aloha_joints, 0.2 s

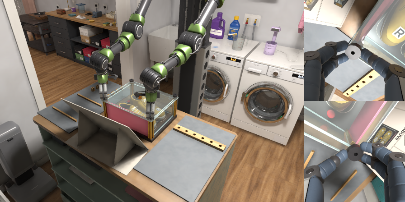R joints -7 43 42 -16 -110 -35, 680 -163 1030, 14 11 -98, 76 63 18, 19, tips 0 -19 145, 12 18 146, -12 17 147. L joints -4 44 41 17 -109 35, 680 163 1030, 16 8 -98, -86 -47 -18, 18, tips 0 18 145, 12 -18 147, -12 -16 146. Torso joints 837. Base. Camera 1463 703 1748, -69 -47 -55, -56 83 0
[-0.069, 0.759, 0.721, 0.290, -1.911, 0.603, 0.14, 0.000, 0.018, 0.145, 0.012, -0.018, 0.147, -0.012, -0.016, 0.146, -0.123, 0.755, 0.730, -0.286, -1.914, -0.602, 0.15, 0.000, -0.019, 0.145, 0.012, 0.018, 0.146, -0.012, 0.017, 0.147, 0.837, 0.000, 0.000, 0.000]

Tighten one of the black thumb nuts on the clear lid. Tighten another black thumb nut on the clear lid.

[-0.091, 0.786, 0.674, 0.025, -1.977, 0.042, 0.02, 0.000, 0.009, 0.142, 0.012, -0.009, 0.144, -0.012, -0.009, 0.144, -0.102, 0.787, 0.671, -0.020, -1.980, -0.030, 0.03, 0.000, -0.009, 0.142, 0.012, 0.012, 0.144, -0.012, 0.008, 0.144, 0.837, 0.000, 0.000, 0.000]
